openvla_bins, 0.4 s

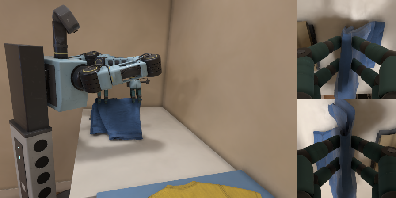R -268 14 1040, -7 97 25, -29 -26 92, 4, tips 19 -12 129, 19 9 128, -19 9 128, -19 -12 129. L -76 11 1092, 4 96 28, 25 26 -93, 7, tips 18 12 129, 19 -11 129, -19 -11 129, -19 10 129. Base. Camera 492, 7 -96 -26

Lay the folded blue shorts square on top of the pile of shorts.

129 103 125 134 128 130 0 128 128 128 128 128 128 128 128 128 128 128 128 128 103 126 134 127 130 0 128 128 128 128 128 128 128 128 128 128 128 128 128 128 128
